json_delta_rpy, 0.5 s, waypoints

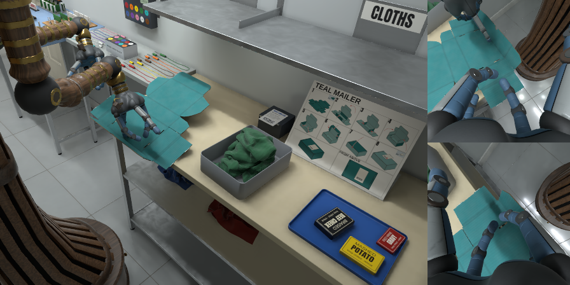R 412 -184 932, 0 -55 -84, 0 84 -55, 195, tips 0 -132 168, 15 0 179, -1 138 161, -15 0 179. L 456 173 995, -20 -68 -70, -96 -1 28, 195, tips 0 150 153, 15 0 179, 0 -93 179, -15 0 179. Base. Camera -185 -1101 1733, 59 53 -61, 69 -72 4

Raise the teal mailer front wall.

{"right": {"position": {"x": -1.1, "y": -0.9, "z": -3.8}, "rotation": {"roll": -1.2, "pitch": 0.3, "yaw": 0.0}, "thumb": {"thumb_x": 0.0, "thumb_y": 0.8, "thumb_z": -0.2}, "index": {"index_x": -0.1, "index_y": -0.4, "index_z": 0.1}, "middle": {"middle_x": 0.5, "middle_y": 4.3, "middle_z": -2.5}, "ring": {"ring_x": 0.0, "ring_y": -0.4, "ring_z": 0.0}}, "left": {"position": {"x": 62.3, "y": 5.1, "z": 10.5}, "rotation": {"roll": -8.1, "pitch": 12.9, "yaw": 14.9}, "thumb": {"thumb_x": 0.0, "thumb_y": 0.7, "thumb_z": -0.4}, "index": {"index_x": -0.2, "index_y": 0.0, "index_z": -0.7}, "middle": {"middle_x": 0.0, "middle_y": 0.4, "middle_z": 0.1}, "ring": {"ring_x": 0.2, "ring_y": 0.0, "ring_z": -0.6}}, "base": {"forward": 0.0, "left": -0.1, "turn_left": 0.0}}
